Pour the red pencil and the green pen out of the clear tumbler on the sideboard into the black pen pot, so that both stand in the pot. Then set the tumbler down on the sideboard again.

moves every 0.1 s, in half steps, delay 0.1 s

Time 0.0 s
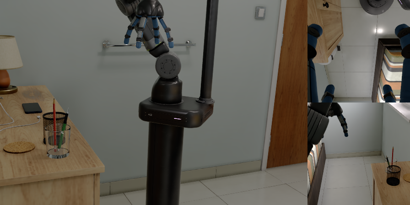C515 R500540606500600500593500463150t500414647i586500647m500586647r414500647e477505691

hold
R491508489501494504500t500506500i494500500m500494500r506500500
R476520475504488509500t500512500i489500500m500489500r511500500
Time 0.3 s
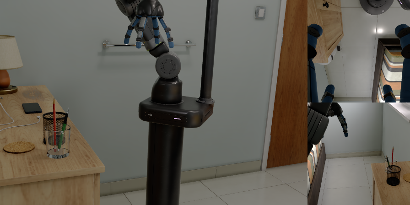C515 R499540606500600500593500463150t500415647i584500647m500584647r416500647e477505690

R459534457508478519500t500511500i489500500m500489500r511500500
R450544447509472525500t500509499i490500499m500490499r510500499
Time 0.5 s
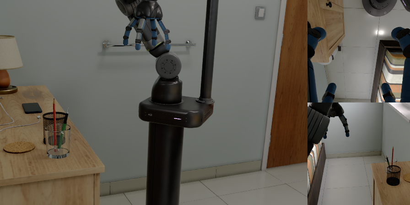C515 R496543603495600502595505469135t500425647i576500647m500576647r424500647e478505687

R446550440509466528500t500506500i491500500m500491500r509500500
R445552438510464529500t500505500i496500500m500496500r504500500
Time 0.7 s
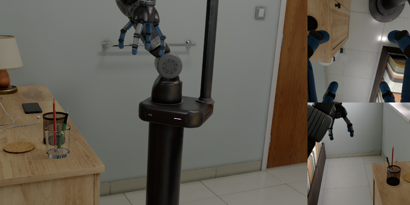C515 R491547598486599504597514479125t500429647i570500647m500570647r430500647e478506682

R446550440510464529500t500499500i498500500m500498500r502500500
R448550443510466529500t500506502i483500501m500483501r517500501e496520447
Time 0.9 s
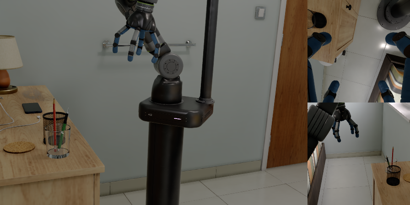C515 R486552592477597506597523490122t500431647i569500647m500569647r431500647e479507676

R448550448510466529500t500499500i498500500m500498500r502500500e493522454
R452550450510466529500t500502500i498500500m500498500r502500500e494522458
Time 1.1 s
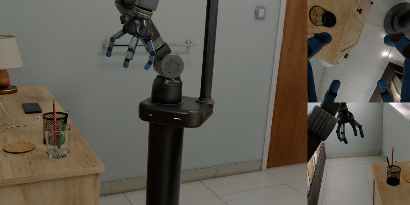C515 R481556587468595506595532501111t500433648i560500648m500560648r440500648e478509672

R455548453510464529500t500500499i507500499m500507499r493500499
R456546455510464529500
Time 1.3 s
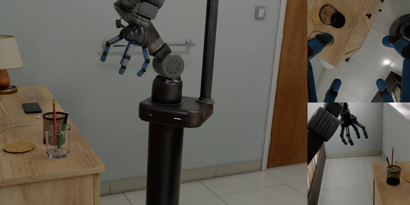C515 R477560583459591505591540512116t500432647i564500647m500564647r436500647e478511668

R458546458510464529500
R462546461510464529500
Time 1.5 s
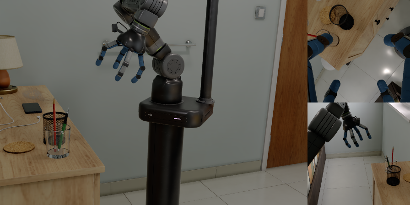C515 R472564579451587503585547524118t500433647i566500647m500566647r434500647e478513665

R463546462510466529500
R465546466509466528500
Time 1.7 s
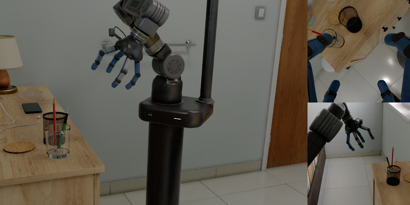C515 R469568576443582500577553534118t500433647i567500647m500567647r433500647e478514663

R466544467509466528500
R468544471509464528500
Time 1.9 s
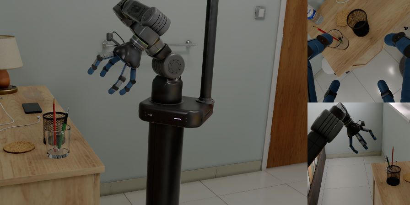C515 R465572573437577496569558543118t500433647i567500647m500567647r433500647e478515662

R472542473510464529500e492512491
R474542476510464529500
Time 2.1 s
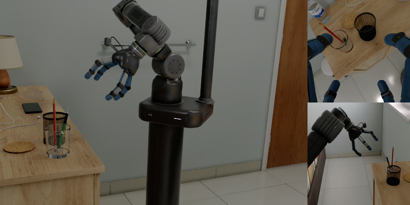C515 R463576570431571491558563552118t500433647i567500647m500567647r433500647e477516661

R476542478510464529500
R477542479510464529500
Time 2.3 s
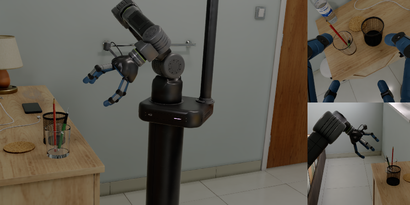C515 R460579568426565485546565560118t500433647i567500647m500567647r433500647e476517660

R479542483510466529500
R481540486510466529500
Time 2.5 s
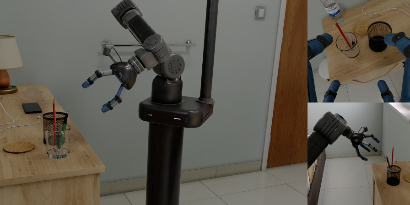C515 R458583566422559479533567567118t500433647i567500647m500567647r433500647e476517660

R483538489511466527500
R484538491511464527500
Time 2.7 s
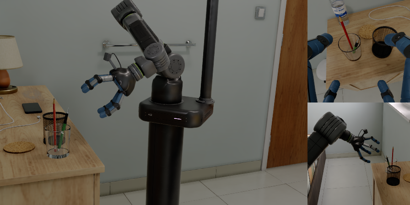C515 R457586564419553473519567572118t500433647i567500647m500567647r433500647e476517660

R487534494509468525500
R489528495507472522500
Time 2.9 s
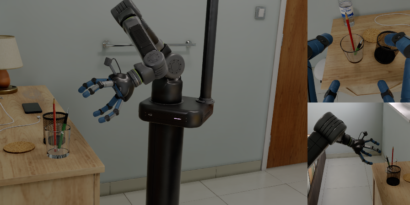C515 R455589564419547466506566575118t500433647i567500647m500567647r433500647e476517660

R493518497506482516500
hold
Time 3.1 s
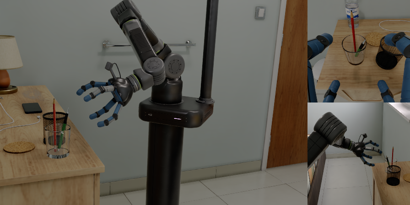C515 R455591563419543461497564576118t500433647i567500647m500567647r433500647e476517661

hold
hold
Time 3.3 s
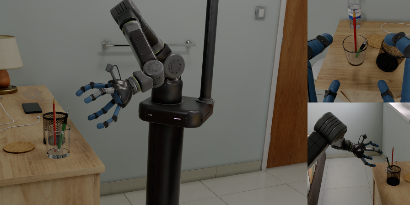C515 R454591563419542460496564577118t500433647i567500647m500567647r433500647e476517660

R496522493
R488546486e482534476
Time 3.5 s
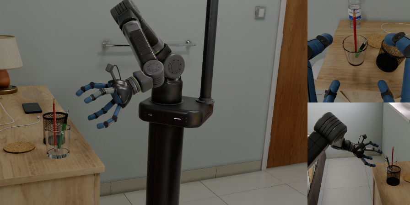C515 R454592563419542460496564577118t500433647i567500647m500567647r433500647e475518660

R473574474e473554463
R458582466e471564460
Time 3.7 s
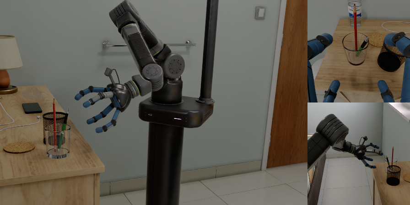C515 R453598561419543460496564577118t500433647i567500647m500567647r433500647e473522657

R440576456
R426564453
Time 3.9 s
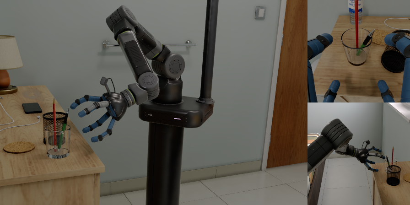C515 R448605557419543461496564577118t500433647i567500647m500567647r433500647e471528653

R417544455
R416532457
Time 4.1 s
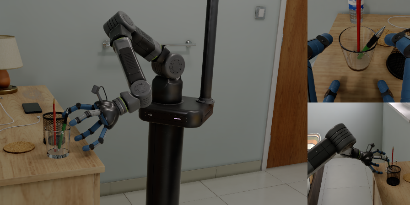C515 R440610553418543461496564577118t500433647i567500647m500567647r433500647e469533651

R432518466
R453510476
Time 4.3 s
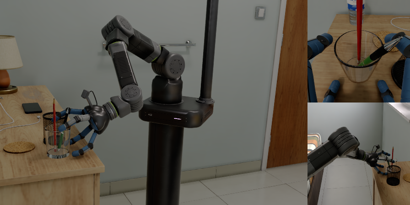C515 R433612550418542461496564577118t500433647i567500647m500567647r433500647e468536650

R477504487
R489500495
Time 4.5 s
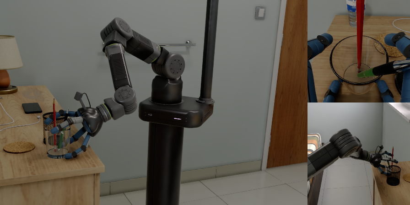C515 R431612548419542461496564577118t500433647i567500647m500567647r433500647e467537649

hold
hold
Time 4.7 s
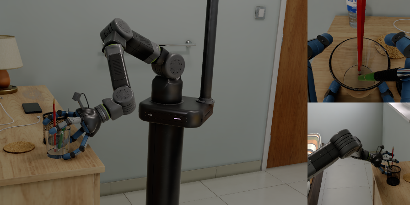C515 R430612548419542460496564577118t500433647i567500647m500567647r433500647e467537649

hold
R500506500t500505500i497500500m500497500r503500500
R501510502t500511500i492500500m500492500r508500500
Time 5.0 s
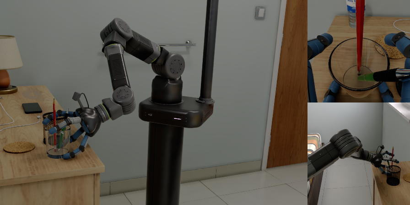C515 R430613548419542460496564577117t500434647i566500647m500566647r434500647e467537649

Rt500513500i488500500m500488500r512500500
Ri488500500m500488500r512500500
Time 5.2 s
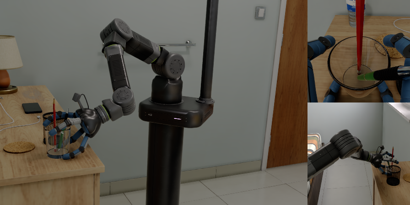C515 R430614548419542460496564577102t500442647i560500647m500560647r440500647e467538649

R500502500t500493500i488500500m500488500r512500500
Rt500495500i497500500m500496500r503500500
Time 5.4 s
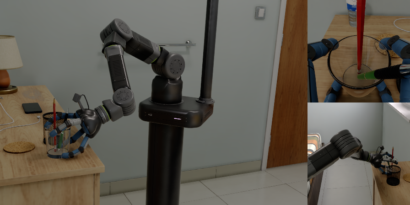C515 R431614548419542460496564577099t500442647i556500647m501557647r444499647e467538649

Rt500504499i490500499m499489499r511501499
Rt500513499i481500497m499480497r521501497
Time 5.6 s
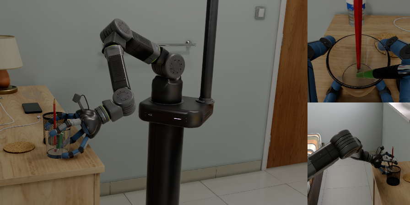C515 R430614548419543460496564577101t500439647i554500647m501556647r444499647e467538649

Rt500515499i477500496m499476496r525501496
R500498500t500512500r523502497
